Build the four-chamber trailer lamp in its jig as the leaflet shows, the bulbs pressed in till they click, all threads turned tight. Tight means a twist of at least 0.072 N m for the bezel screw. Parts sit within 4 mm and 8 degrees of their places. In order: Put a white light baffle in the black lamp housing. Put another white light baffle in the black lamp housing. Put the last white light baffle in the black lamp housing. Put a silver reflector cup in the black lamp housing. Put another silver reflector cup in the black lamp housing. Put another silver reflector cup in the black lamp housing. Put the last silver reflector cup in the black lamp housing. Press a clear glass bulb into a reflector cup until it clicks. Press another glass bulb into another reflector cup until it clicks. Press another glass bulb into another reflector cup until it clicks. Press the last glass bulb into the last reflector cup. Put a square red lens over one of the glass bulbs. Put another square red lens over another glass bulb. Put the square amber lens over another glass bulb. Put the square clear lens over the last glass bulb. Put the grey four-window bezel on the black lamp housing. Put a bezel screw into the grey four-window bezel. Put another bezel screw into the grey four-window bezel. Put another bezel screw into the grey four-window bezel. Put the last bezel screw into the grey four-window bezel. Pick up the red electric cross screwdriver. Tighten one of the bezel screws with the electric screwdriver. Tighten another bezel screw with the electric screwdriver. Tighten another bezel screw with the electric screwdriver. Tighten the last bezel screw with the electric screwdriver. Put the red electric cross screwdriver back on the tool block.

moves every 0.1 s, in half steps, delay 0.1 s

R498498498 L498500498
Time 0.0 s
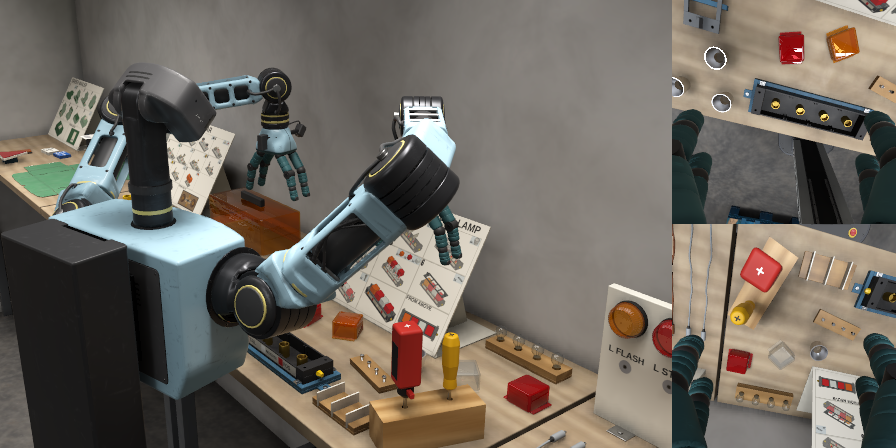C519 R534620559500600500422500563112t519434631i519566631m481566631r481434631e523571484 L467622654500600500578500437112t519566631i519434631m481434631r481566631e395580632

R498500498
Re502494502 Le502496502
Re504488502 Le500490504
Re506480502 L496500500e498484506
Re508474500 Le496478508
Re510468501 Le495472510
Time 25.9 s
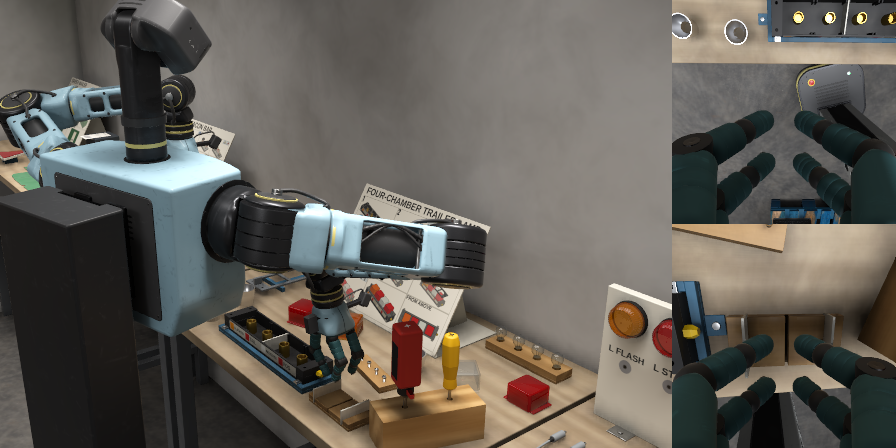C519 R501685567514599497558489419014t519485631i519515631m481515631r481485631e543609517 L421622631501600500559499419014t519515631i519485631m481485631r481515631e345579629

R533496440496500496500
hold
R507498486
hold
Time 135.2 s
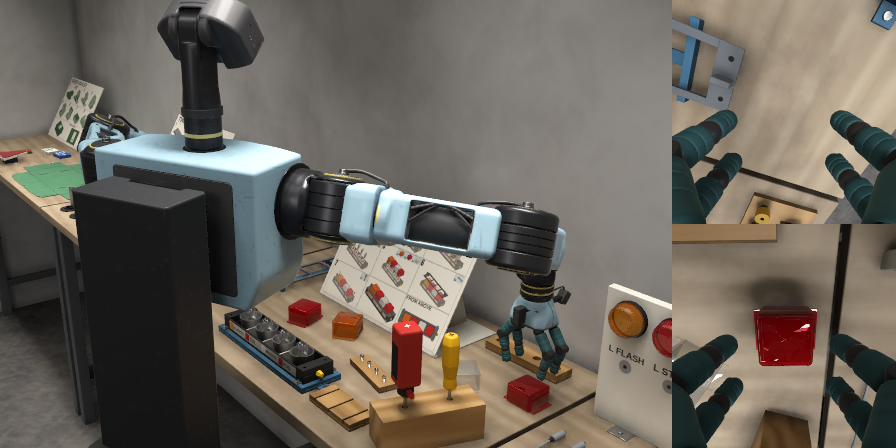C519 R591684574499600500559500419066t519459631i519541631m481541631r481459631e565599508 L433680695500600500447500415066t519541630i519458631m481459631r481541631e375595654

hold
hold
R496518500
R496538500
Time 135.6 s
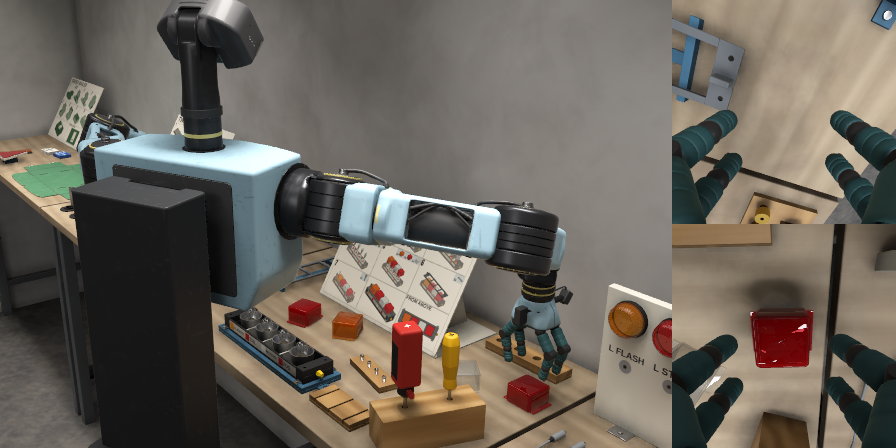C519 R591684573500600500558500419066t519459631i519541631m481541631r481459631e564599508 L432680695500600500447500415066t519541630i519458631m481459631r481541631e375595654

R496556500e509512527
R496562500e508512529
R496562500e508512531
R496554498t500506500i500494500m500494500r500506500
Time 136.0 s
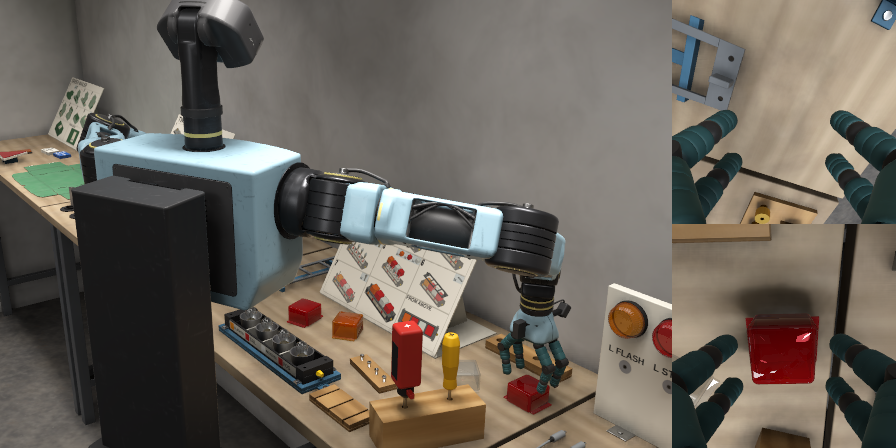C519 R591691574500600500558500419066t519459631i519541631m481541631r481459631e565600510 L432680695500600500447500415066t519541630i519458631m481459631r481541631e375595654

R498538498t500510500i500490500m500489500
R498522498t500505500i500495500m500495500
Ri500499500m500495500r500505500
Rt500502500i500497500m500497500r500503500
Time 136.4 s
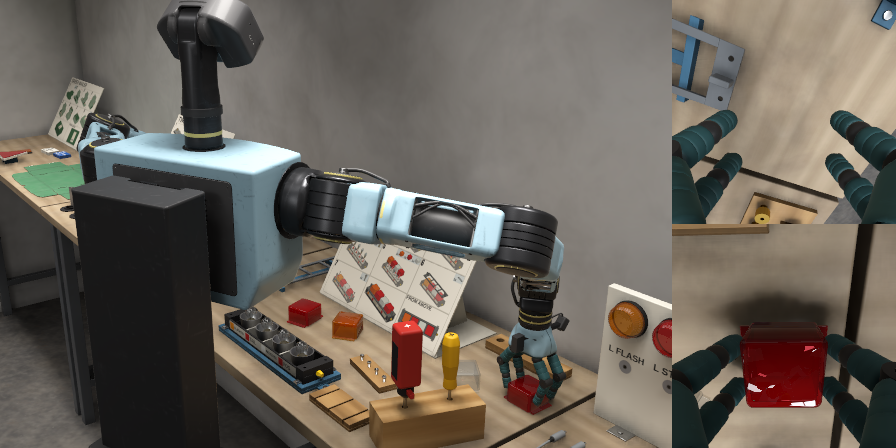C519 R591698574500600500558500419056t519464631i519536631m481536631r481464631e566602513 L432680695500600500447500415066t519541630i519458631m481459631r481541631e375595654

Rt500508499i500488499m500489499r500511499
Rt500513498i500480497m500481497r500518497
Rt500515497i500478495m500478495r500521496
hold
R498496500
R492476500500502500500t500513498m500479496
R482450503500506500500
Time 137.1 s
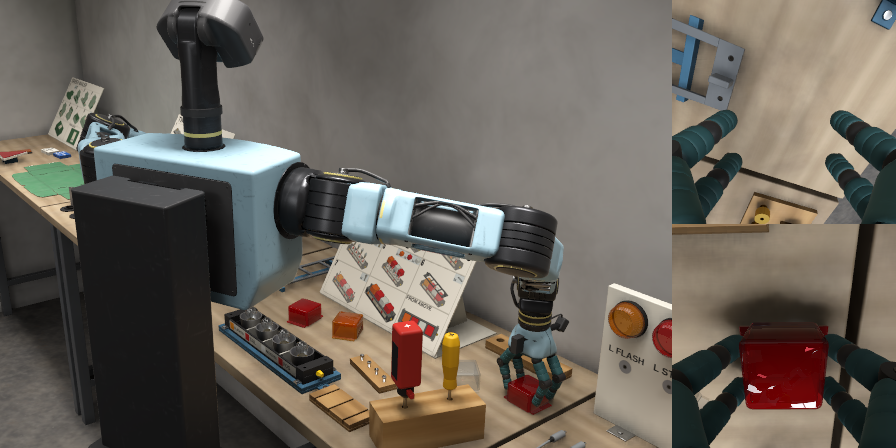C519 R590698574500600500558500419052t519466631i519534631m481534631r481465631e566602514 L432680695500600500447500415066t519541630i519458631m481459631r481541631e375595654

R453428511500518500500
R419420520500532500500
R388432528500546500500
R366448535500554502500
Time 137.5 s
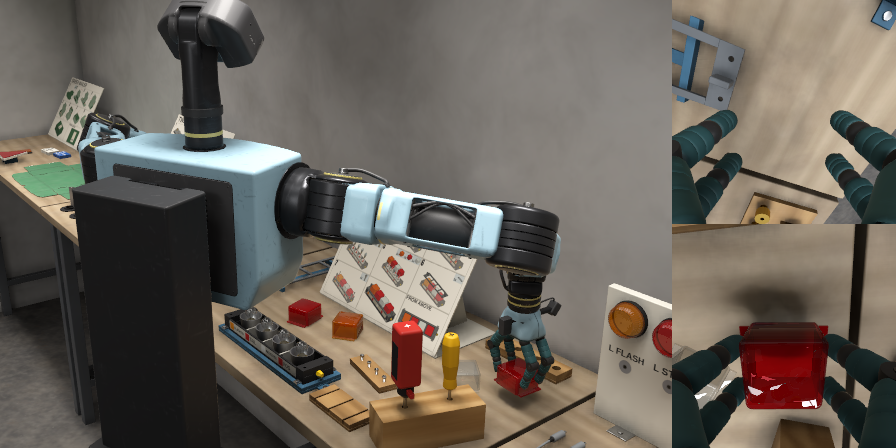C519 R585690575500600500552500415053t519466631i519534631m481534631r481465631e565600510 L433680695500600500447500415066t519541630i519458631m481459631r481541631e375595654

R356464538500558502500
R350476538500560502500
R350482538500562502500
R348484538500562502500
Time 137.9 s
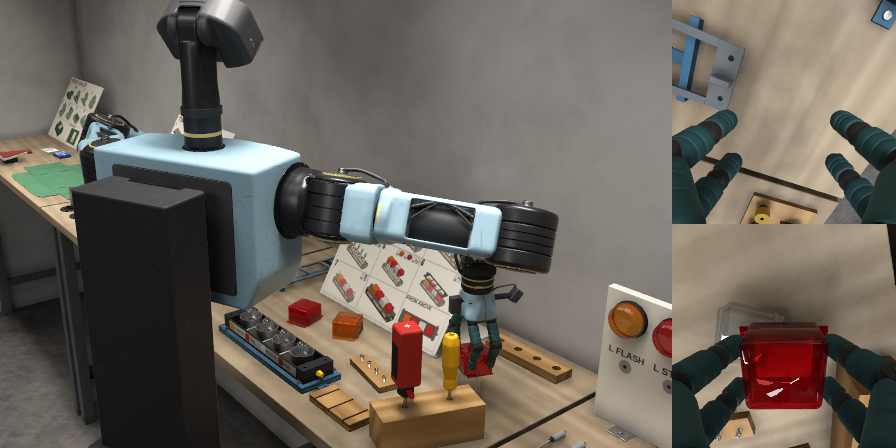C519 R562683581501600500521500402052t519466631i519534631m481534631r481465631e565599509 L432680695500600500447500415066t519541630i519458631m481459631r481541631e375595654

R348484538500562502500e516516569
R348486538500562502500
R348486538500562502500
R348486538500562502500
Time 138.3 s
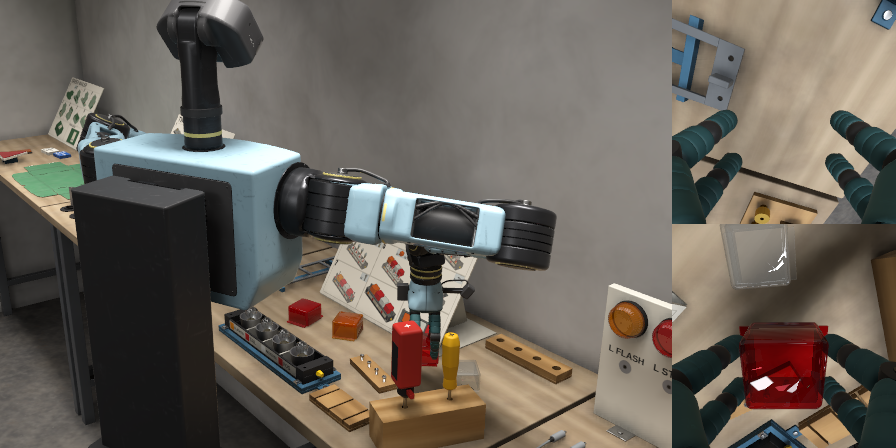C519 R541681586500600500493500400052t519466631i519534631m481534631r481465631e567602518 L432680695500600500447500415066t519541630i519458631m481459631r481541631e375595654

R348484538500562502500
R348484538502562502500
R350484538502564500500
R350486538502564502500e460542642
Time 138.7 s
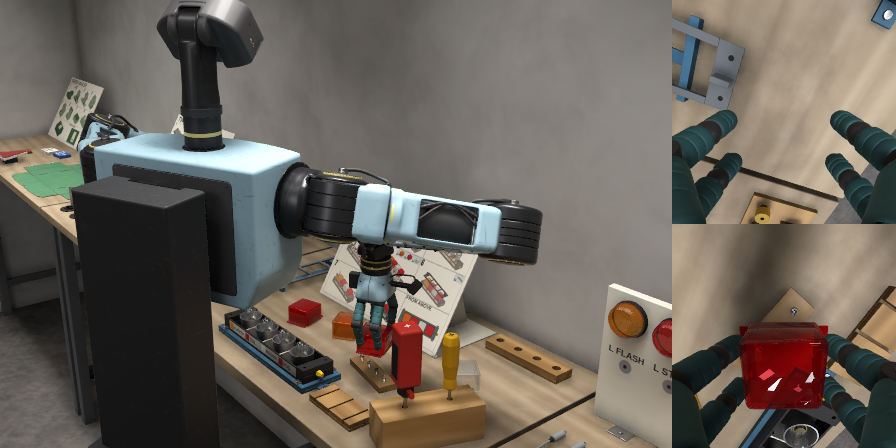C519 R515679593500600500457500410052t519466631i519534631m481534631r481465631e567607536 L432680696500600500447500415066t519541630i519458631m481459631r481541631e375595654

R350490538500564502500
R354494538500560502500
R372498531500552502500
R397500524502542502500
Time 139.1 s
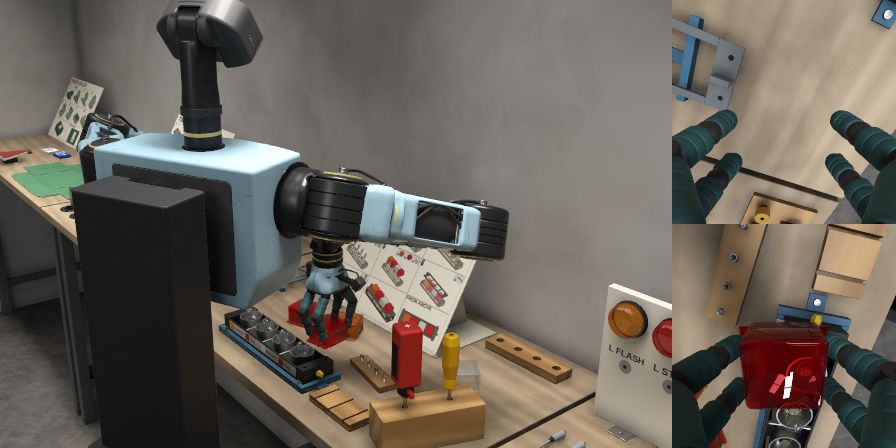C519 R492677599500600500430500428052t519466631i519534631m481534631r481465631e560614558 L432680696500600500447500415066t519541630i519458631m481459631r481541631e375595654

R433500514502528502500
R464500506
hold
hold
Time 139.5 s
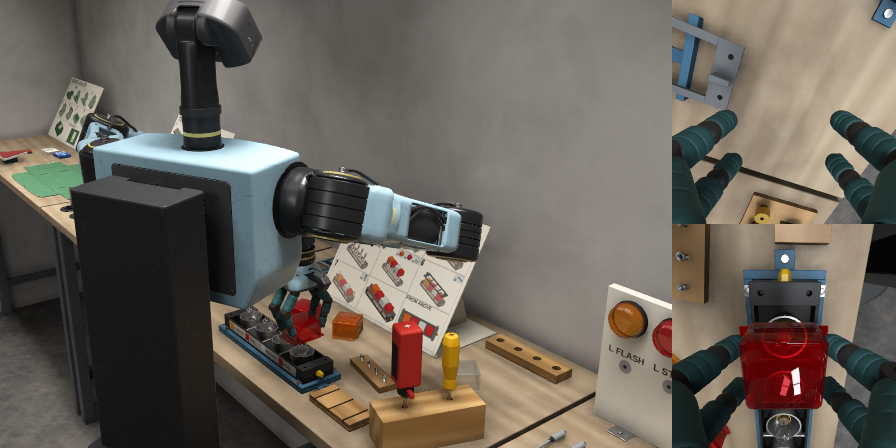C519 R481677602500600500420500440052t519466631i519534631m481534631r481465631e551619569 L432680696500600500447500415066t519541630i519458631m481459631r481541631e375595654

hold
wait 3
R502500496
R504500496
hold
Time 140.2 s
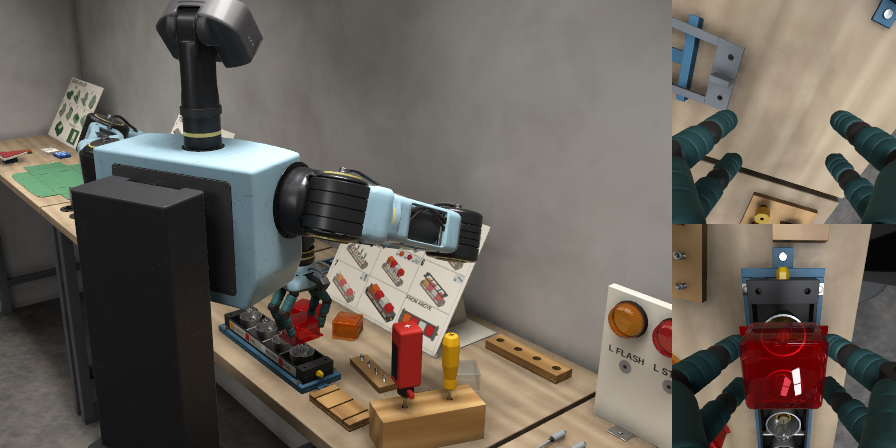C519 R481677602499600500420500440052t519466631i519534631m481534631r481465631e551619569 L432680696500600500447500415066t519541630i519458631m481459631r481541631e375595654

hold
hold
R500510496
R502520496
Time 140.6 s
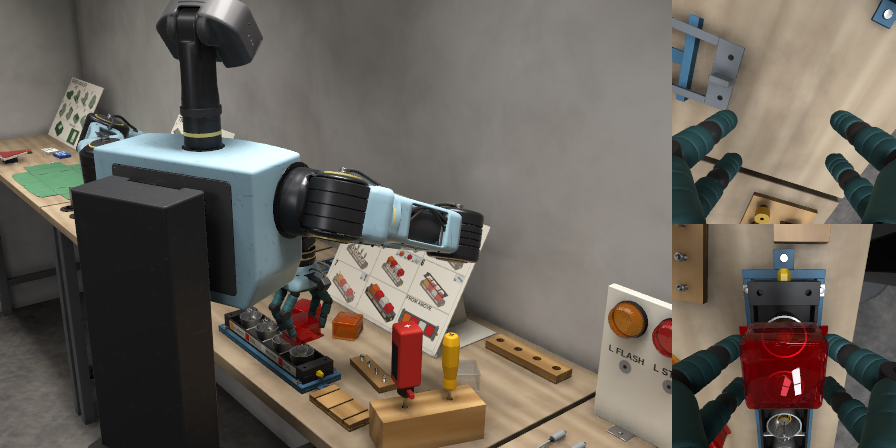C519 R482678602499600500420500440052t519466631i519534631m481534631r481465631e551619569 L432680696500600500447500415066t519541630i519458631m481459631r481541631e375595654

R502534496
R502544496
R500548496
R500548498t500510498i500484497m500484497r500515497
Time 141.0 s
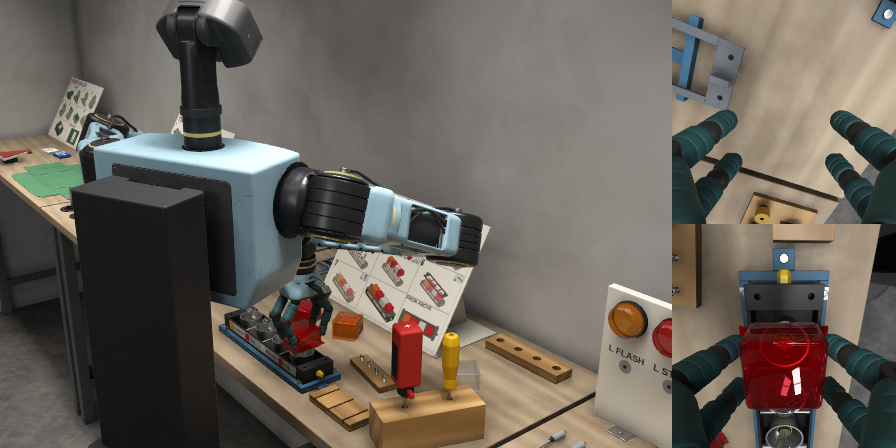C519 R482682601499600500420500440052t519466631i519534631m481534631r481465631e551621568 L432680696500600500447500415066t519541630i519458631m481459631r481541631e375595654

R500534498t500503500i500495500m500495500r500505500
R500522498t500499500i500501500m500501500r500499500
Rt500497500i500503500m500503500r500497500
Rt500495500i500505500m500505500r500495500
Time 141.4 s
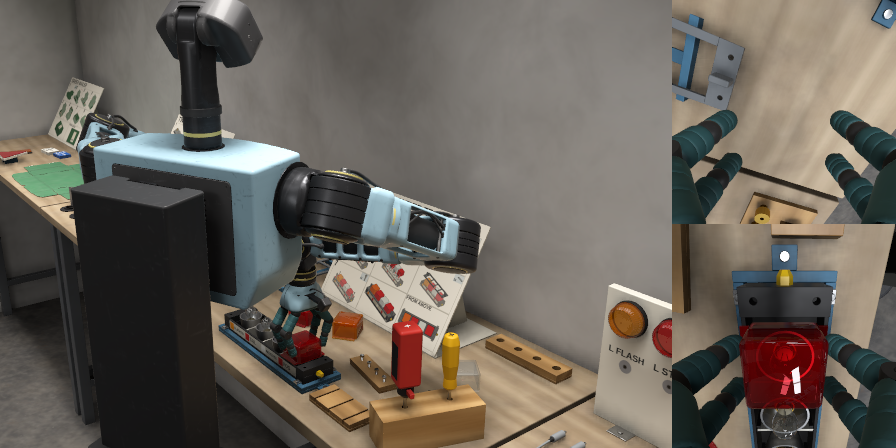C519 R482688601500600500420500440056t519464631i519536631m481536631r481464631e550624567 L432680696500600500447500415066t519541630i519458631m481459631r481541631e375595654

Rt500494500i500506500m500506500r500494500
Rt500496500i500504500m500504500r500496500
Rt500499500
hold
R500494498 L504498494
R500474496 L521500481
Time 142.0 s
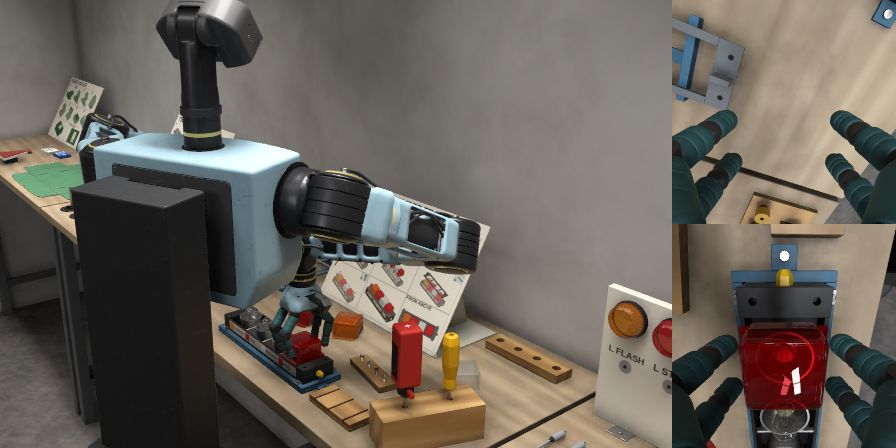C519 R482689601499600500420500440066t519459631i519541631m481541631r481459631e550624567 L432680696500600500447500415066t519541630i519458631m481459631r481541631e375595654

R500450496 L546502466500502500500
R502430498 L575506446500504500500
R510424499500496500500 L598506429
R538452498500484500500 L613508420500506500500
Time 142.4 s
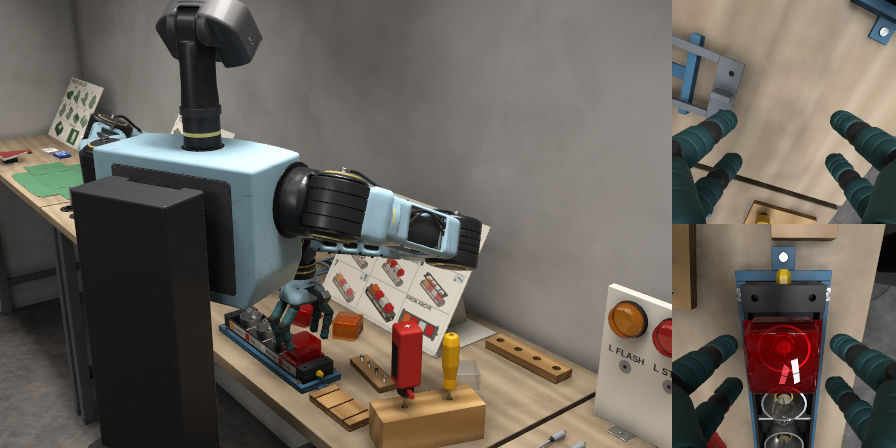C519 R482683601499600500420500440066t519459631i519541631m481541631r481459631e551622568 L437680692500600500447500415066t519541630i519458631m481459631r481541631e378595655

R570486500500466500500e542462458 L619508414
R606508500500450498500 L623510413500506500500
R630512501500438498500 L623510411
R646508502500430498500 L623510413500506498500e602510500
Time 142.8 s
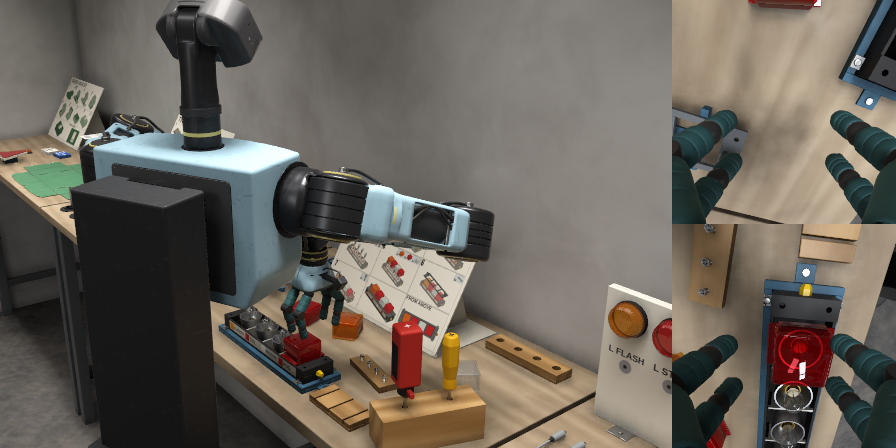C519 R490678602499600500429500430066t519459631i519541631m481541631r481459631e556616563 L455682680499600500444500417066t519541630i519458631m481459631r481541631e389596657

R650504502500428500500 L617508414e602510496
R650502500500428500500 L600508425500504498500
R646502502500430498500e529466417 L579506440500504498500
R628500501500438498500 L552502461
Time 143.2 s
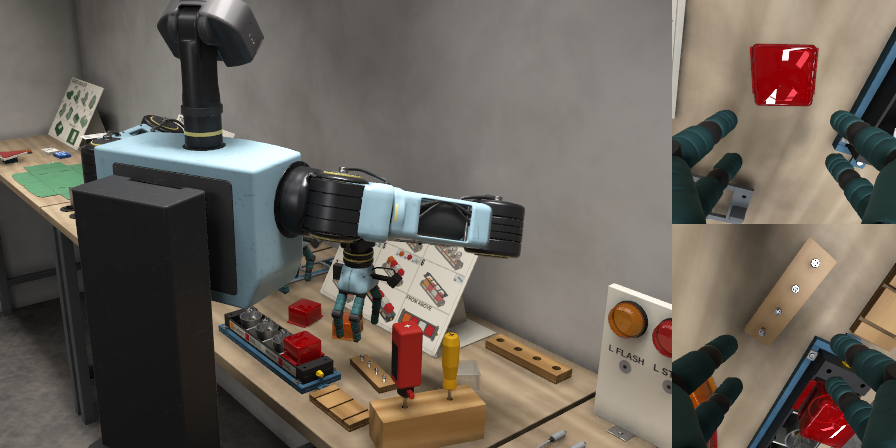C519 R513679603499600500459499409066t519459631i519541631m481541631r481459631e565610548 L474684668500600500442500418066t519541630i519458631m481459631r481541631e405597657

R602500502500448498500
R564500500500466498500
hold
L498498500500500500500
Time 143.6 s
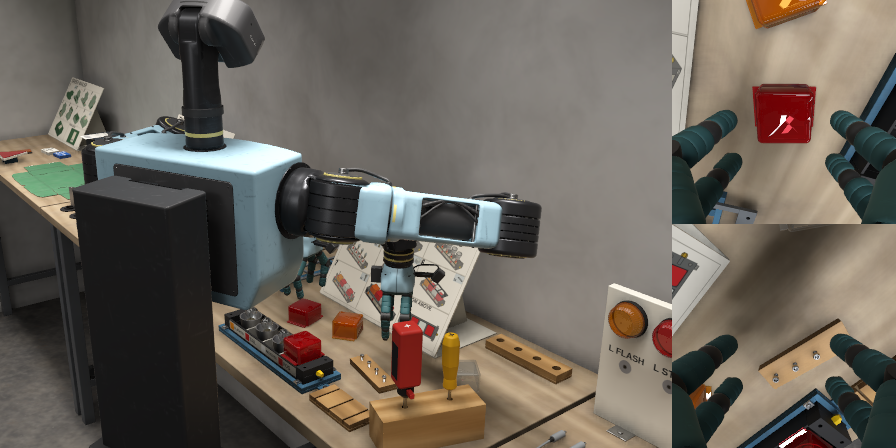C519 R531679603499600500487500401066t519459631i519541631m481541631r481459631e567605539 L481684663500600500441500419066t519541630i519458631m481459631r481541631e411598656

hold
hold
hold
hold
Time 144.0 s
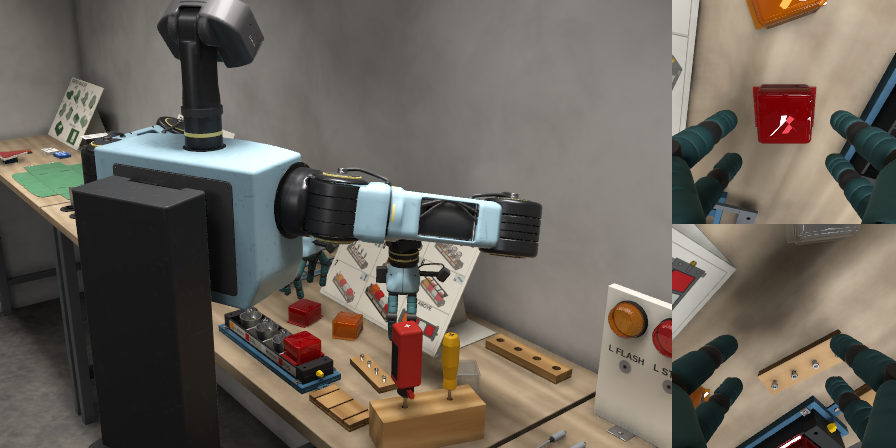C519 R532679603500600500490500400066t519459631i519541631m481541631r481459631e567605538 L481684663500600500441500419066t519541630i519458631m481459631r481541631e411598656

R498498500
R496498502
hold
hold
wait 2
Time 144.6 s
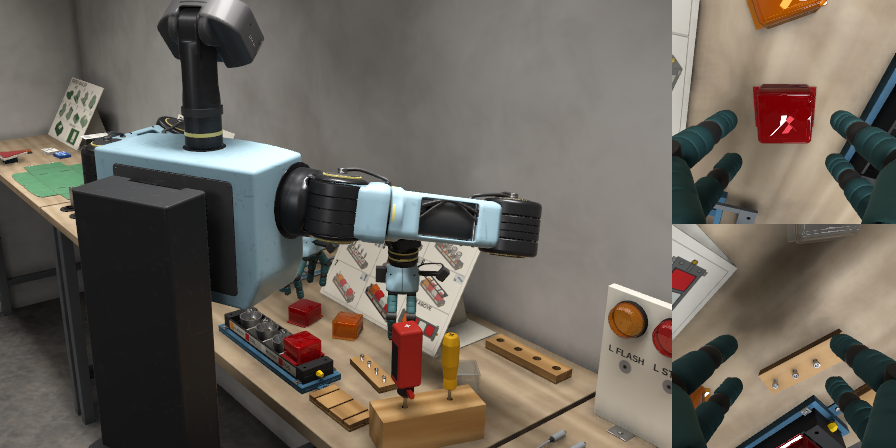C519 R532679604500600500490500400066t519459631i519541631m481541631r481459631e567605539 L481684663500600500441500419066t519541630i519458631m481459631r481541631e411598656

L496520498
L494540500
L494558500500498500500
L496562500
L496560500
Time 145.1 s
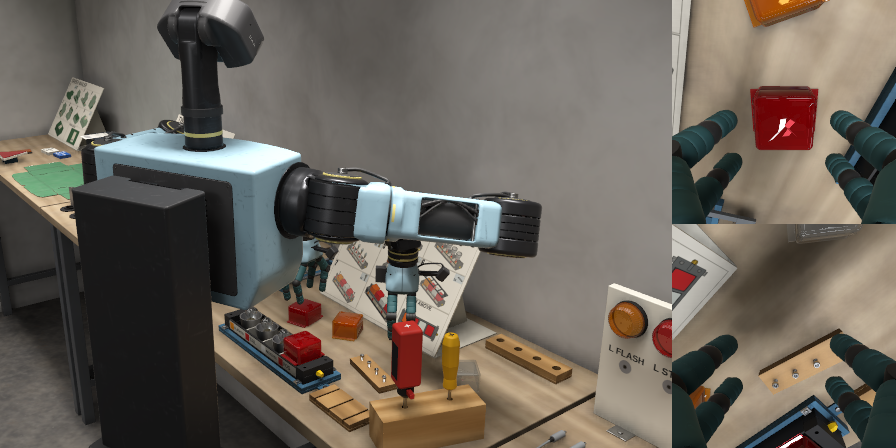C519 R532679604500600500490500400066t519459631i519541631m481541631r481459631e567605539 L481687663500600500441500419066t519541630i519458631m481459631r481541631e412600656

L498554498t500494500i500507500m500506500r500494500
L496540498i500511500r500489500
L498524498t500494500i500505500r500495500
Lt500495500i500505500m500505500r500495500
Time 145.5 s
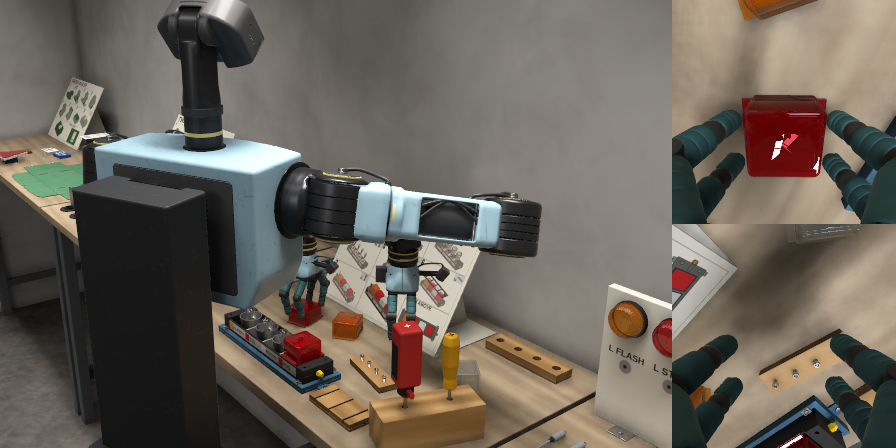C519 R532679604500600500490500400066t519459631i519541631m481541631r481459631e567605539 L480697663499600500442499418057t519537630i519463631m481462631r481537631e414605654

Lt500499500i500502500m500502500r500498500
Lt500495500i500510499m500510499r500490499
Lt500490499i500518497m500517498r500483497
Lt500486498i500523496m500522496r500479496
Li500522496
L496496498m500520496r500479496
L493478490500502500500
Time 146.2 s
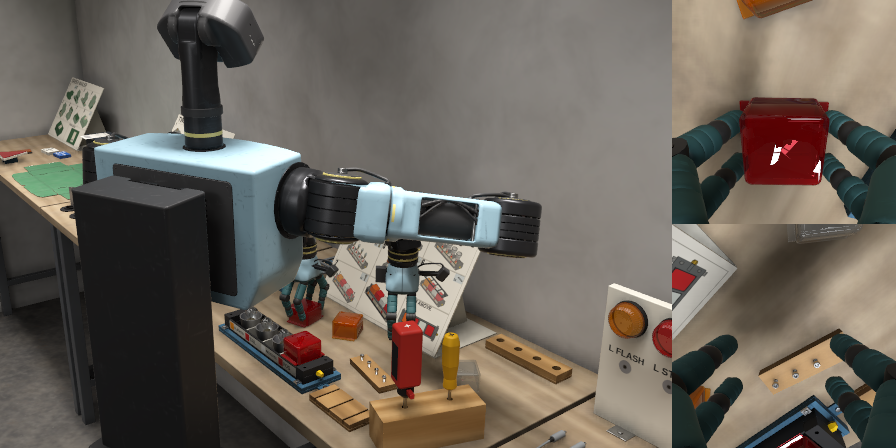C519 R532679604500600500490500400066t519459631i519541631m481541631r481459631e567605539 L480698663500600500442500418052t519534631i519466631m481465631r481534631e414606654

L485452477500506500500
R496498498 L471424452500512500500
L456408427500518500500
L445406405500524500500
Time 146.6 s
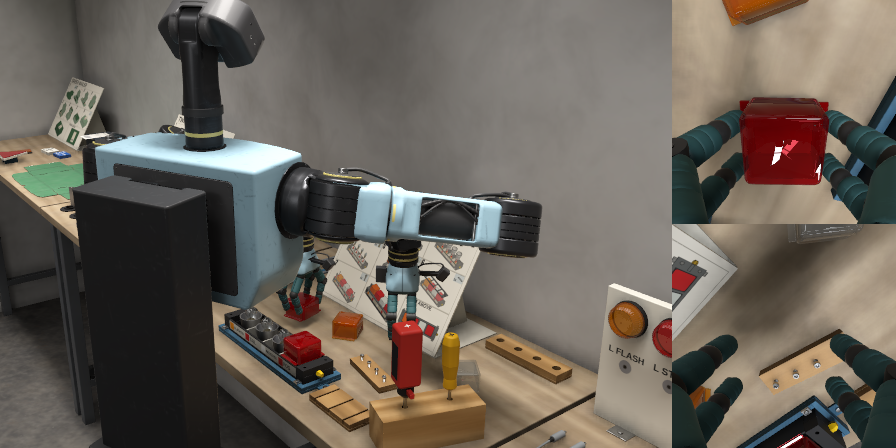C519 R532679604500600500490500400066t519459631i519541631m481541631r481459631e567605539 L478692659500600500439500421052t519534631i519466631m481465631r481534631e411602656

L438414392500528500500
L432434382498530502500
L428456380498532502500
L436478390498528502500
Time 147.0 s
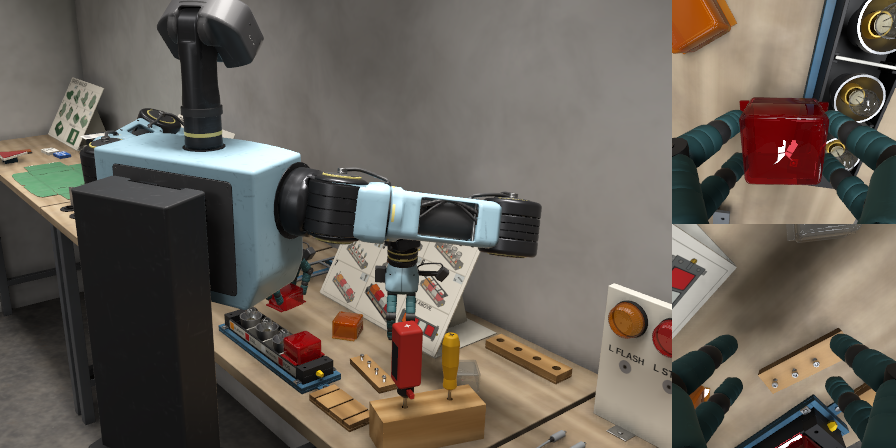C519 R532679604500600500490500400066t519459631i519541631m481541631r481459631e567605539 L469679643501600501428501430052t519534631i519466631m481465631r481534631e402593657

L445492409498524502500e488486499
L463498438e496492500
L478500465498508502500
hold
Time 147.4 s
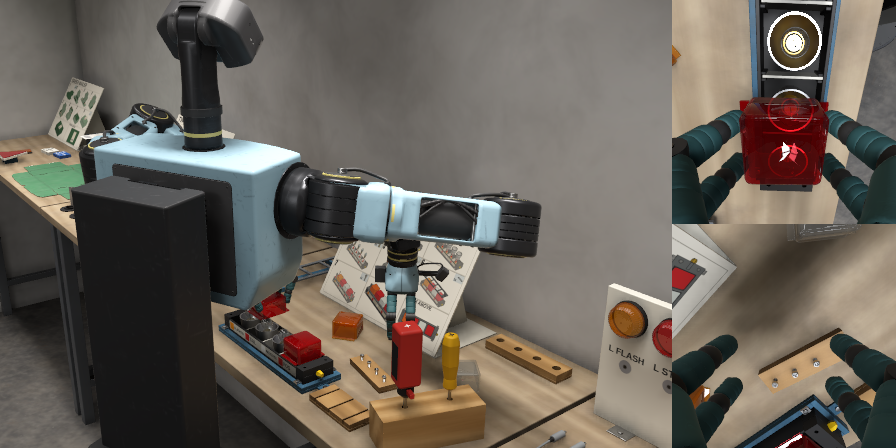C519 R532679604500600500490500400066t519459631i519541631m481541631r481459631e567605539 L462677630500600500421500439052t519534631i519466631m481465631r481534631e398591657

hold
hold
hold
L498510498
L498520498
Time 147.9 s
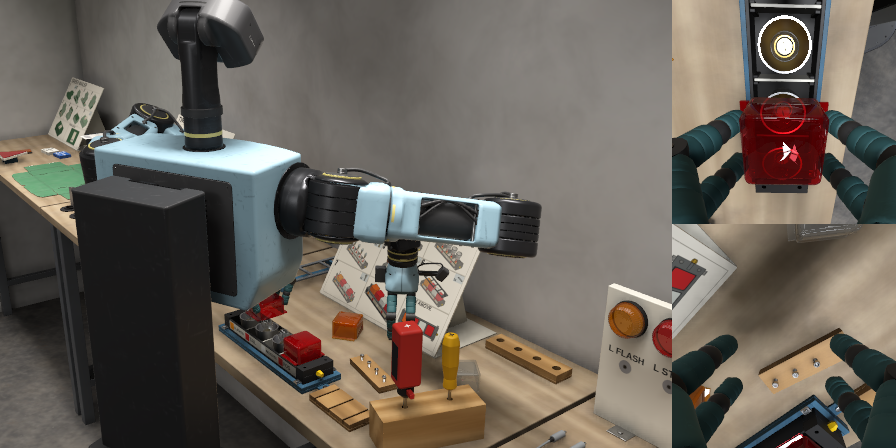C519 R532679604500600500490500400066t519459631i519541631m481541631r481459631e567605539 L461677629499600500420499440052t519534631i519466631m481465631r481534631e398591657

L498534498
L498544498
L498548498
L498548498t500490498i500516497m500515497r500484497
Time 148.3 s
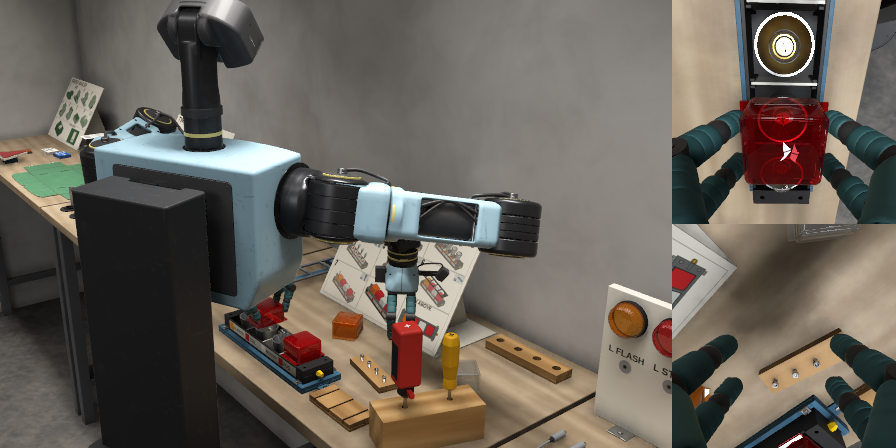C519 R532679604500600500490500400066t519459631i519541631m481541631r481459631e567605539 L461683629499600500420499440052t519534631i519466631m481465631r481534631e399593657

L498536498t500497500i500505500m500505500r500495500
L498522498t500501500i500499500m500499500r500501500
Lt500503500i500497500m500497500r500503500
L498502500t500505500i500495500m500495500r500505500
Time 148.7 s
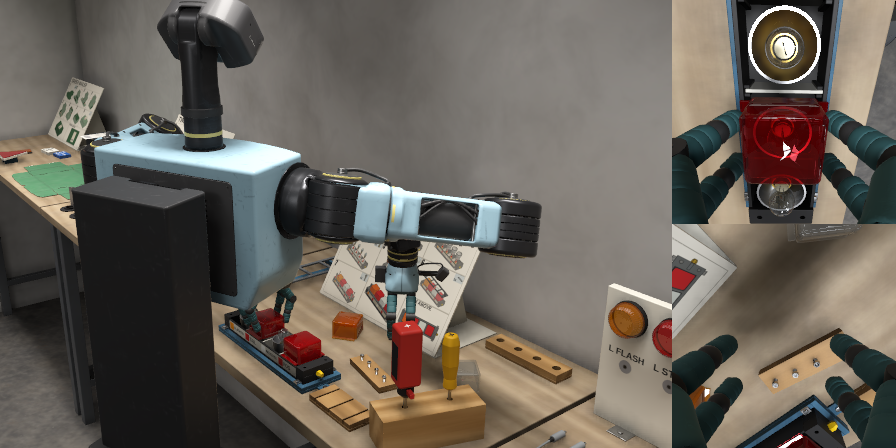C519 R532679604500600500490500400066t519459631i519541631m481541631r481459631e567605539 L461688629499600500420499440055t519535631i519464631m481464631r481535631e401597657

Lt500506500i500495500m500494500r500506500
Lt500504500m500497500r500504500
Li500498500
hold
L498496498
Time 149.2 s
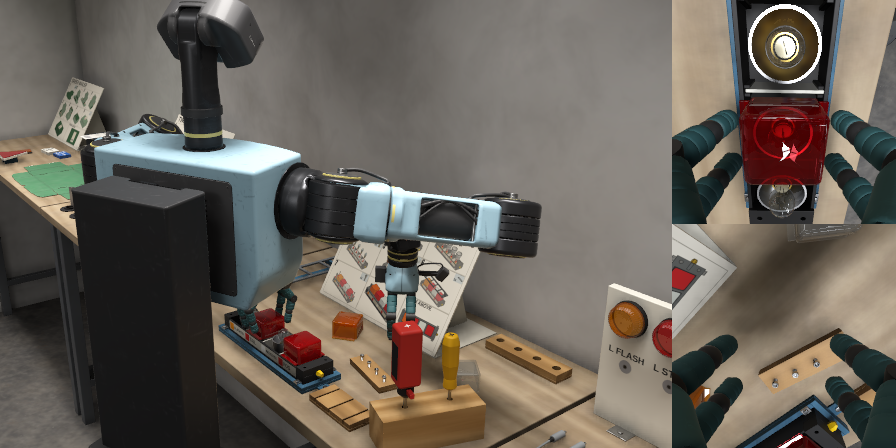C519 R532679604500600500490500400066t519459631i519541631m481541631r481459631e567605539 L461689629499600500420499440066t519541631i519459631m481459631r481541631e401597657

L498478498
L498456498
L502436500500498500500
L512432503500494500500r500501500
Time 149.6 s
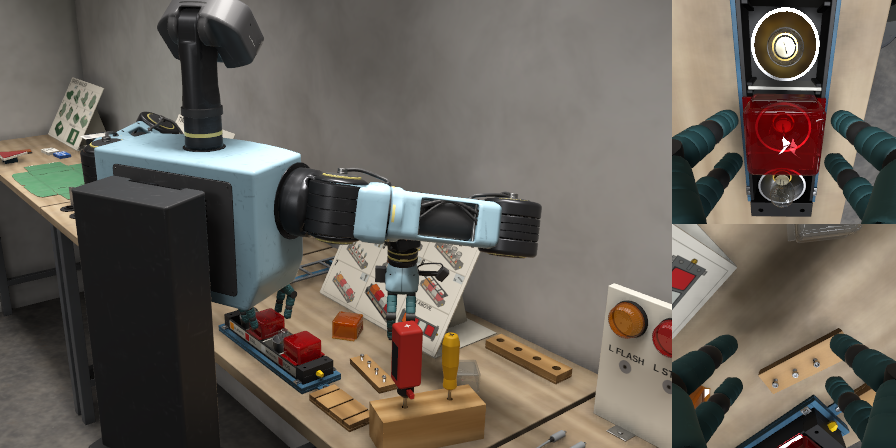C519 R532679604500600500490500400066t519459631i519541631m481541631r481459631e567605539 L461686629500600500420499440066t519541631i519459631m481459631r481541631e400596657

L541454516500484500500
L573482526500472500500
L602502538500462500500
L620510543500454500500
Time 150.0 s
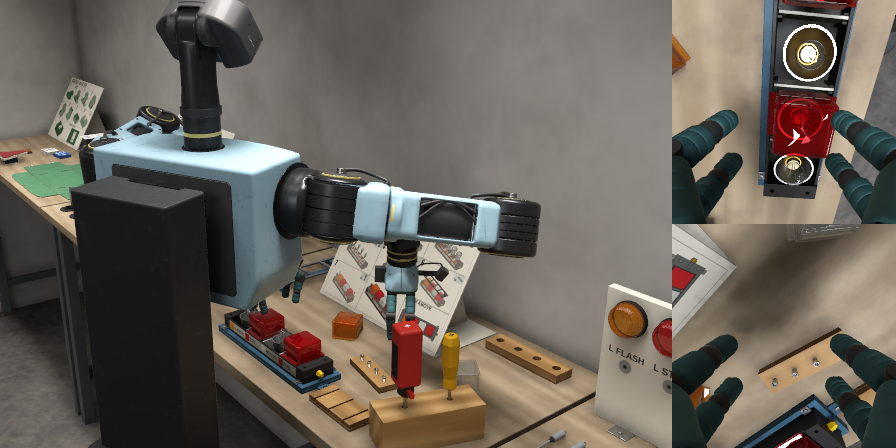C519 R531679604500600500490500400066t519459631i519541631m481541631r481459631e567605539 L468678632499600500426499433066t519541631i519459631m481459631r481541631e402592657

L626514545502450498500
L628516547502450498500
L626520545502450496500
L622520545502452496500
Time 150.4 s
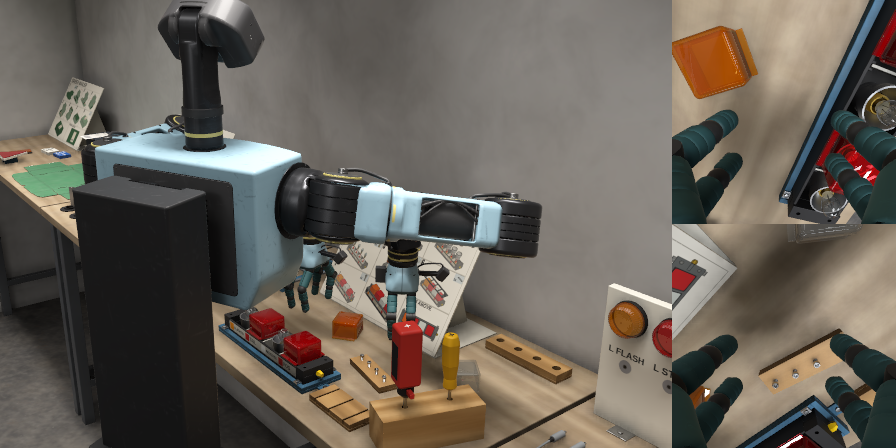C519 R532679604500600500490500400066t519459631i519541631m481541631r481459631e567605539 L485680638499600499443499418066t519541631i519459631m481459631r481541631e416596655

L606518538502458496500
L584516531502466496500
L553510519502478498500
hold
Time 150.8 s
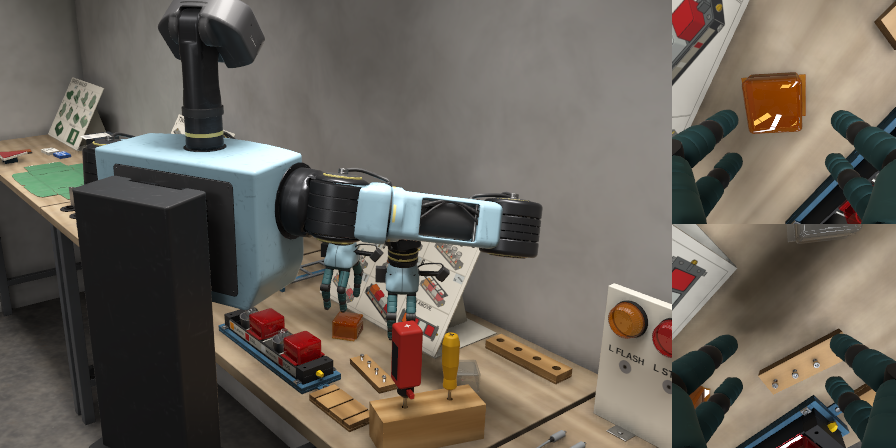C519 R532679604500600500490500400066t519459631i519541631m481541631r481459631e567605539 L503683645499600499465499406066t519541631i519459631m481459631r481541631e430602648

hold
hold
hold
L498500500
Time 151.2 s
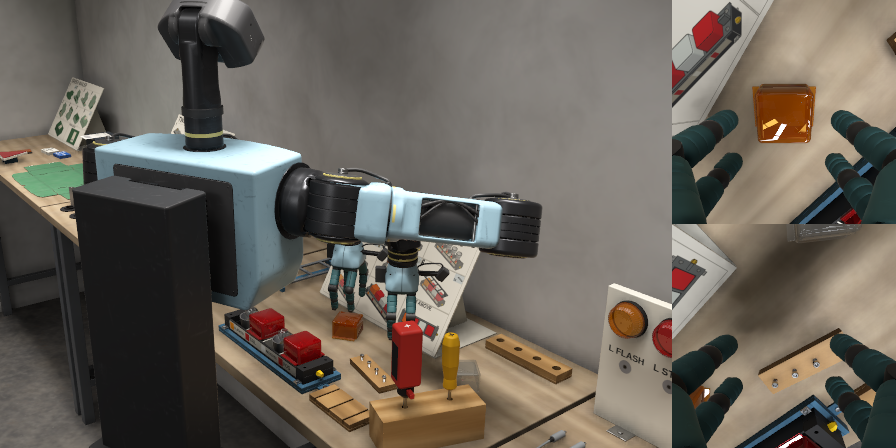C519 R532679604500600500490500400066t519459631i519541631m481541631r481459631e567605539 L506684646500600500468500405066t519541631i519459631m481459631r481541631e433603646

hold
L498502500
L496518500
L494538500500498498500
L494554500
L494562500
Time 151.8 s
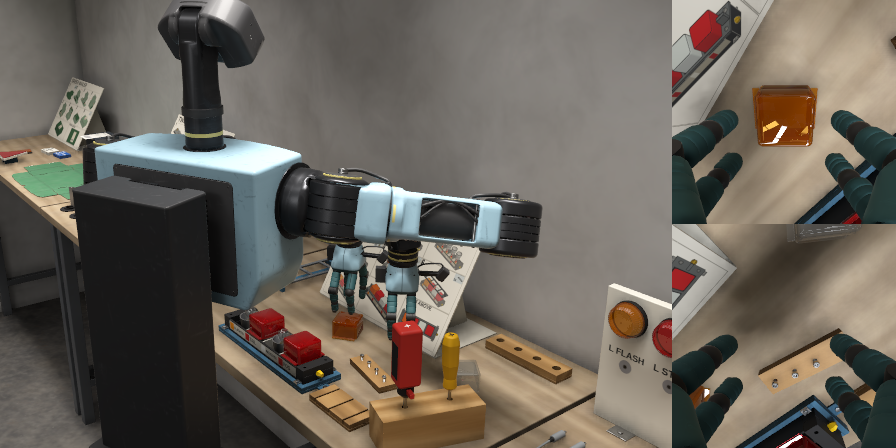C519 R532679604500600500490500400066t519459631i519541631m481541631r481459631e567605539 L506686646500600500468500405066t519541631i519459631m481459631r481541631e434604646

L496562498
L496556498t499493500i500506500m500506500r500494500
L496538498t499497500i500503500m500503500r500497500
L496522500t500493500i500510499m500510499r500490499
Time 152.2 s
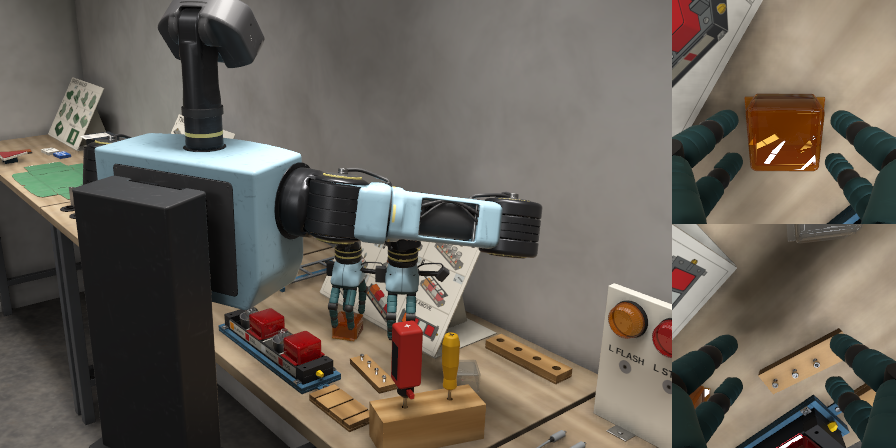C519 R532679604500600500490500400066t519459631i519541631m481541631r481459631e567605539 L506695646500600500469500405066t519541631i519459631m481459631r481541631e435610644

Lt500495500i500505500m500505500r500495500
L498504500500500500500t500495500i500505500m500505500r500495500
L496502498i500507500m500507500r500493500
R498500500 Lt500491499i500515498m500515498r500485498
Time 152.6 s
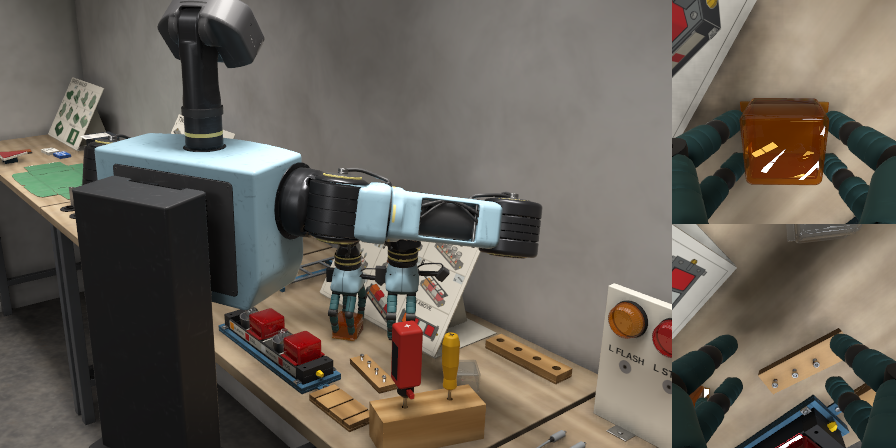C519 R532679604500600500490500400066t519459631i519541631m481541631r481459631e567605539 L505698646500600500469500405055t518535631i519464631m481465631r481536631e435611643

Lt500486498i500522496m500522496r500478496
hold
L496498498
L494478498
L484456499500504500500
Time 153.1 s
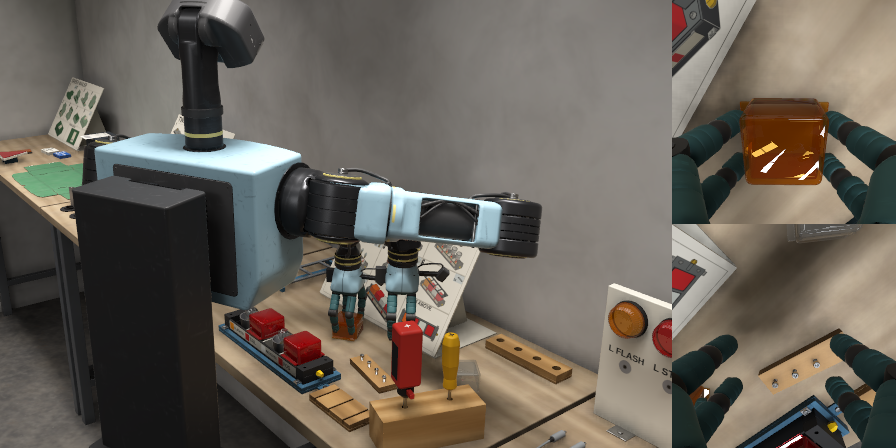C519 R532680604500600500490500400066t519459631i519541631m481541631r481459631e567605539 L505698646500600500469500405052t518534631i519466631m481466631r481534631e435611643

L460434498500512500500e460448538
L430424496500522500500
L402422495500530500500
L386422494500536502500
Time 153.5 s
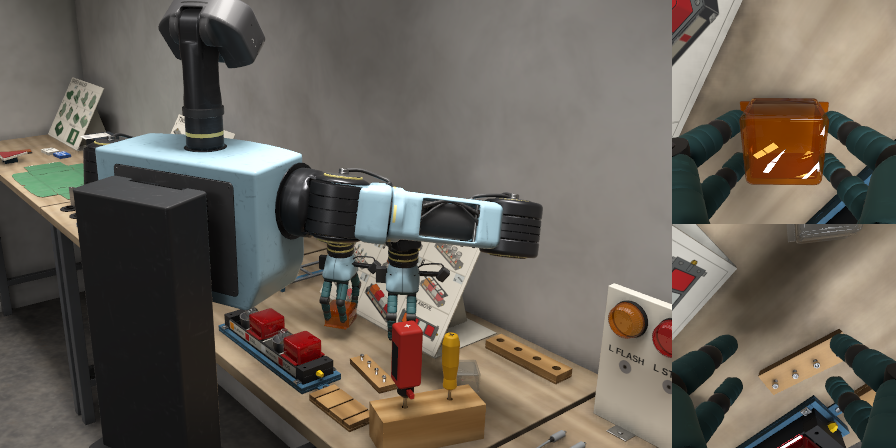C519 R532680604500600500490500400066t519459631i519541631m481541631r481459631e567605539 L500689646501600501463501407052t518534631i519466631m481466631r481534631e430605648

L376426493500540502500
L374430491498542502500
L368446491498544502500
L364462491498544502500
